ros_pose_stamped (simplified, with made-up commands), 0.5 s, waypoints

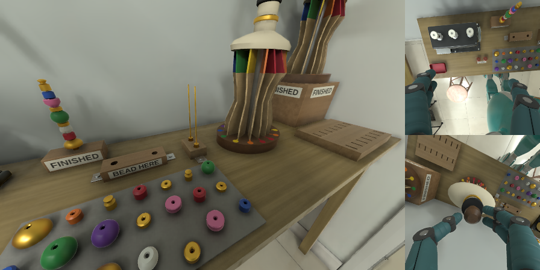R 513 -294 1140, -1 1 -100, -56 83 1, 36, tips 0 -27 145, 12 26 147, -12 26 147. L 339 321 1127, 1 0 -100, 0 -100 0, 126, tips 0 75 145, 12 -74 147, -12 -74 147. Base. Head -19 27. Camera 187 -30 973, 84 -29 -45, -32 -95 0
right_pose: {position: {x: 0.5126, y: -0.2941, z: 1.1398}, orientation: {x: 0.293, y: -0.956, z: -0.005, w: 0.003}}
right_gripper: {position: 0.0361}
right_thumb: {thumb_x: 0.0000, thumb_y: -0.0274, thumb_z: 0.1453}
right_index: {index_x: 0.0115, index_y: 0.0261, index_z: 0.1465}
right_middle: {middle_x: -0.0115, middle_y: 0.0256, middle_z: 0.1465}
left_pose: {position: {x: 0.3394, y: 0.3213, z: 1.1270}, orientation: {x: 1.000, y: 0.001, z: 0.005, w: 0.002}}
left_gripper: {position: 0.1261}
left_thumb: {thumb_x: 0.0000, thumb_y: 0.0751, thumb_z: 0.1454}
left_index: {index_x: 0.0115, index_y: -0.0741, index_z: 0.1465}
left_middle: {middle_x: -0.0115, middle_y: -0.0741, middle_z: 0.1465}
base: {forward: 0.0000, left: 0.0000, turn_left: 0.000}
head: {pan: -0.330, tilt: 0.471}

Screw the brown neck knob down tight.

right_pose: {position: {x: 0.5121, y: -0.2939, z: 1.1397}, orientation: {x: 0.739, y: -0.674, z: -0.005, w: 0.000}}
right_gripper: {position: 0.0365}
right_thumb: {thumb_x: 0.0000, thumb_y: -0.0271, thumb_z: 0.1453}
right_index: {index_x: 0.0115, index_y: 0.0262, index_z: 0.1465}
right_middle: {middle_x: -0.0115, middle_y: 0.0256, middle_z: 0.1464}
left_pose: {position: {x: 0.3393, y: 0.3215, z: 1.1273}, orientation: {x: 1.000, y: 0.001, z: 0.001, w: -0.001}}
base: {forward: -0.0001, left: -0.0001, turn_left: 0.000}
head: {pan: -0.329, tilt: 0.469}
